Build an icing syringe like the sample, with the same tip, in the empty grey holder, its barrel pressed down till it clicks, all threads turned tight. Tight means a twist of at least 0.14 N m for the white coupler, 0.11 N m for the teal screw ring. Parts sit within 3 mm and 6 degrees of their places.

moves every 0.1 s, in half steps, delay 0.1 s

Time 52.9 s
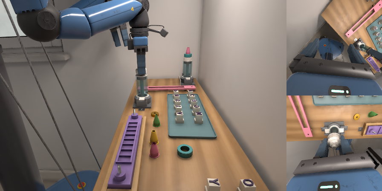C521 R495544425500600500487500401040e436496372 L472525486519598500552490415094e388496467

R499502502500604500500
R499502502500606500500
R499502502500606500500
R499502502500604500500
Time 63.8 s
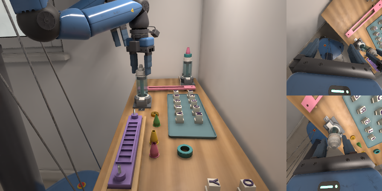C521 R494546426500600501590500457050e436496372 L472525486519598500552490415094e388496467

R500500500498396499500
R500500500498394499500
R500500500500394500500
R500498500500396500500
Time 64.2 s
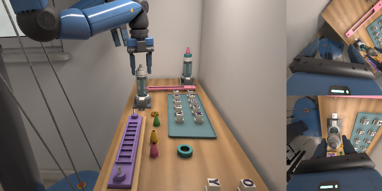C521 R494546426500600500594500535050e436496372 L472525486519598500552490415094e388496467

R500498500500396500500
R500500500500394500500
R501500498500394500500
R499500497500396500500
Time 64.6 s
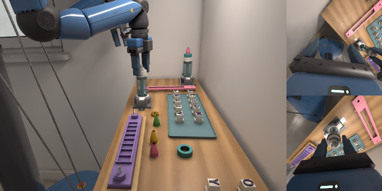C521 R495546426500600500541500591050e436496372 L472525486519598500552490415094e388496467

R498498499500396500500
R500498500500396500500
R500500500500394500500
R500500500498394499500
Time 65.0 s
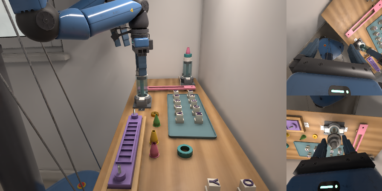C521 R494546425500600501463500593050e436496372 L472525486519598500552490415094e388496467

R500500500498394499500
R500498500500394500500
R500498500500396500500
R500500500500396500500
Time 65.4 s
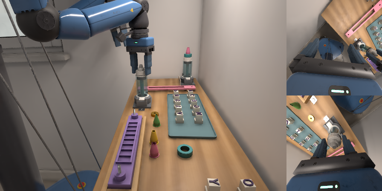C521 R494545425500600500407500537050e436496372 L472525486519598500552490415094e388496467

R500500500500394500500
R500500500500394500500
R500498500500396500500
R500498500500396500500
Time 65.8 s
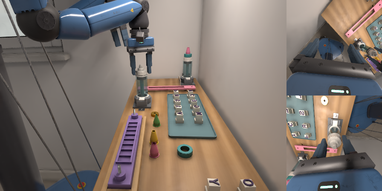C521 R494545425500600500409500459050e436496372 L472525486519598500552490415094e388496467

R500500500500396500500
R498500499500394500500
R498500499501394498500
R500500500501394498500
